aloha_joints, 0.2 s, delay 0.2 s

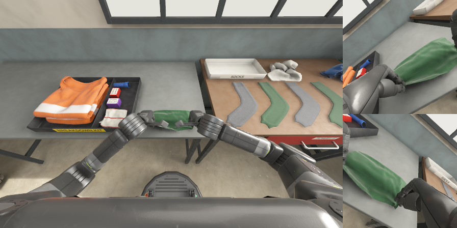R joints 37 37 -60 131 14 -93 69, 388 -103 37, 4 6 -100, 100 0 4, 0, tips 14 52 123, 22 51 126, 3 46 125, -13 47 122, -28 49 110. L joints 21 26 -42 131 5 -96 51, 389 101 37, 5 -7 -100, -100 0 -5, 0, tips 16 -44 125, 23 -55 127, 4 -44 124, -13 -47 121, -28 -49 109. Torso joints 282. Base. Head 0 52. Camera 89 0 562, 58 0 -82, 0 -100 0
[0.370, 0.449, -0.730, 2.280, 0.094, -1.668, 0.887, 0.00, 0.016, -0.044, 0.125, 0.023, -0.055, 0.127, 0.004, -0.044, 0.124, -0.013, -0.047, 0.121, -0.028, -0.049, 0.109, 0.653, 0.649, -1.053, 2.280, 0.245, -1.614, 1.212, 0.00, 0.014, 0.052, 0.123, 0.022, 0.051, 0.126, 0.003, 0.046, 0.125, -0.013, 0.047, 0.122, -0.028, 0.049, 0.110, 0.282, 0.000, 0.000, 0.000, 0.002, 0.908]

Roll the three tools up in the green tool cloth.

[0.387, 0.439, -0.720, 2.294, 0.115, -1.713, 0.882, 0.00, 0.022, -0.092, 0.095, 0.018, -0.023, 0.111, 0.006, -0.033, 0.117, -0.013, -0.047, 0.122, -0.028, -0.049, 0.109, 0.667, 0.646, -1.035, 2.296, 0.280, -1.642, 1.208, 0.00, 0.015, 0.054, 0.119, 0.021, 0.046, 0.123, 0.004, 0.047, 0.124, -0.013, 0.051, 0.122, -0.027, 0.053, 0.110, 0.282, 0.000, 0.000, 0.000, 0.001, 0.908]
